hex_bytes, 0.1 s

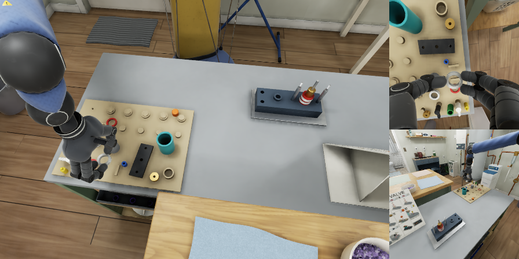R -271 605 239, 1 100 -1, -34 -1 -94, 27, tips 0 -26 159, 15 22 160, -15 24 160. Base. Camera 704, -2 88 48, 100 2 0

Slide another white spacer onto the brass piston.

8957997D07F880B71BEC9800800800800800800800800800800800800
